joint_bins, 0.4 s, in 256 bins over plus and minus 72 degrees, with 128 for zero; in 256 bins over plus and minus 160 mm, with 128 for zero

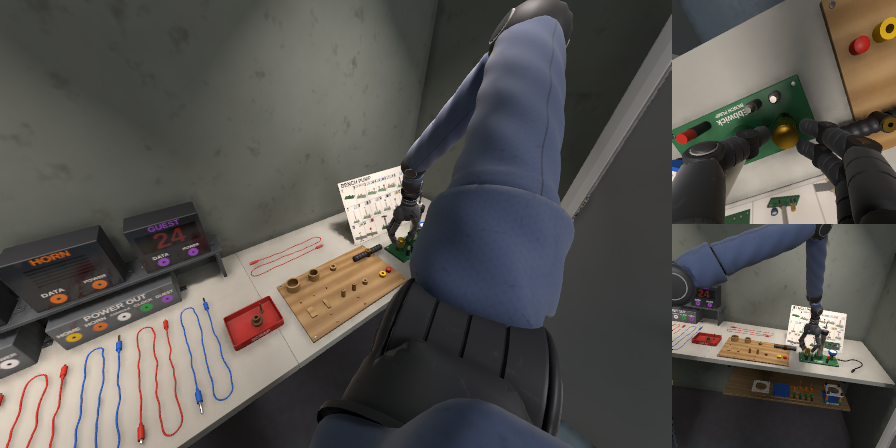R joints -2 122 -59 97 -26 24 54, 313 -957 61, 0 -1 -100, 75 67 -1, 35, tips 0 -29 176, 15 29 178, -15 28 178. Torso joints 656. Base. Head -57 33. Camera 101 -85 701, 45 -70 -55, -84 -54 0

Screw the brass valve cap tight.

128 128 128 128 128 128 128 23 128 137 128 128 119 128 128 120 128 128 128 128 128 128 128
